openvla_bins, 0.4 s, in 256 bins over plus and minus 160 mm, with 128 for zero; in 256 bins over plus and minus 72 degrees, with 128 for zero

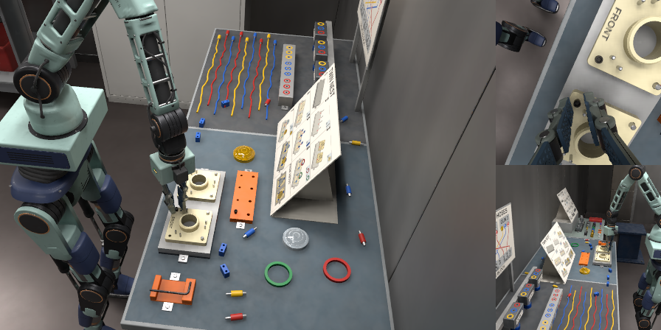R -193 105 1216, -5 71 70, 83 -36 43, 19. Base. Camera 1001, 4 -71 -70

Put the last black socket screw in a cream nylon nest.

140 113 115 128 121 121 35 128 128 128
